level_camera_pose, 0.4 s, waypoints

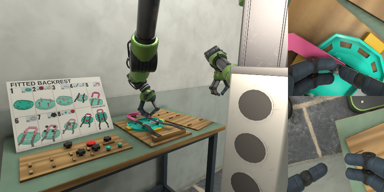R 429 196 1022, 0 100 0, -90 0 -44, 23, tips 0 -20 129, 12 20 131, -12 20 131. L 27 309 994, 5 100 -3, 91 -6 -41, 4, tips 0 13 130, 12 -9 131, -12 -9 131. Base. Camera 355, 0 19 98, 100 0 0
R607549506500600500410500456023t500500500i500500500m500500500 L507577499505600497591494459004t500500500i500500500m500500500 B500500500

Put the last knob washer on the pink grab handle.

Ri500499500m500499500 L507578499505600497591494459000t500493496i500505497m500505498
